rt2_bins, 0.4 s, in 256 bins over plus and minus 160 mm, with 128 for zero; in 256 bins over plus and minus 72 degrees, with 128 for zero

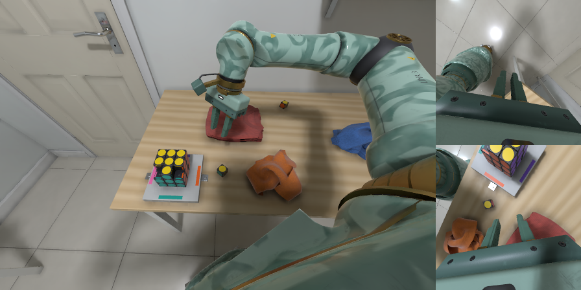R 469 -196 131, -5 24 -97, 97 24 1, 36. L 373 311 183, -1 0 -100, 100 -8 -1, 12. Base. Head -30 52. Camera 203 -37 450, 53 -31 -79, -50 -87 0

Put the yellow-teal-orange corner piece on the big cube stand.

0 144 50 118 128 128 87 172 128 128 128 128 128 128 227 128 128 128 128 128
